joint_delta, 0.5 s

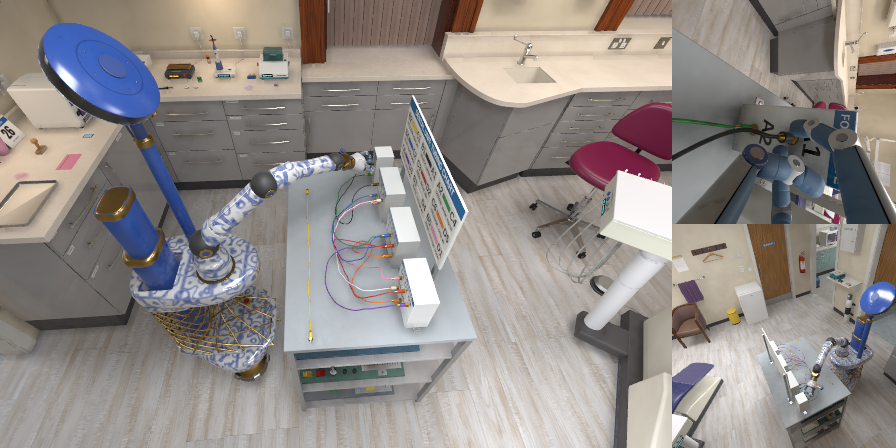R joints -17 46 21 61 -6 15 28, 750 403 1007, 68 54 -50, 69 -25 68, 26, tips 0 28 102, 17 6 146, -16 4 142. Torso joints 410. Base. Camera 496 -793 1968, 6 65 -75, 100 -7 2

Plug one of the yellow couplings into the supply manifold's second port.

R500500500500500500500501t500500499i498503501m501504505 B500500500
